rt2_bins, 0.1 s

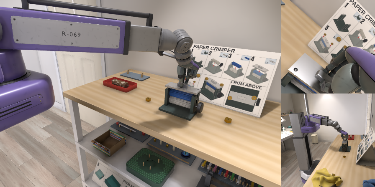R 603 -346 132, 1 1 -100, 100 -9 0, 11, tips 15 35 122, 23 61 122, 6 60 123, -8 26 73, -15 30 60. Base. Camera -155 -558 421, 79 45 -41, 50 -87 1

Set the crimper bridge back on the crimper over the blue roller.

0 128 128 126 128 128 128 255 128 128 128 128 128 128 128 128 128 128 128 128 128 128 128 128 128 128
